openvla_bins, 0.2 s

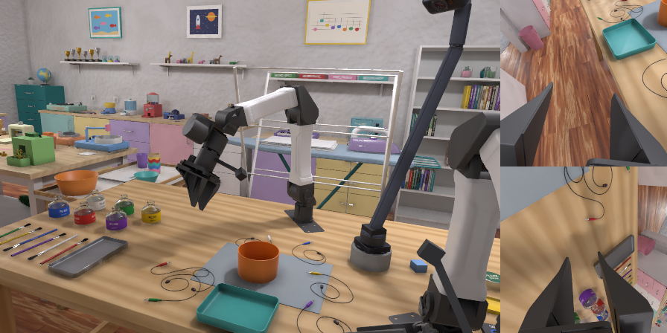R -134 99 886, -44 89 -15, -40 -34 -85, 36. L 141 220 442, -85 29 44, 52 29 80, 75. Camera 448, 4 -97 -24

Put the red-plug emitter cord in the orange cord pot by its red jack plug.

113 144 116 156 79 137 122 128 128 128 128 128 128 255
